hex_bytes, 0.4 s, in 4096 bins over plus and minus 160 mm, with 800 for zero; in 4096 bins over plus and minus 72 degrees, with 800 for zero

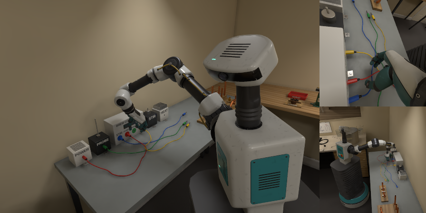R -159 565 982, -26 96 10, 96 24 17, 48, tips 15 16 124, 24 78 125, 7 78 125, -10 40 63, -21 39 57. Base. Camera 661, -2 40 92, 100 4 0

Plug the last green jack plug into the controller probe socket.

6B099E7C881A89BAA680C8008008008008008008008008008027FF81D7FB7FA80E800800800
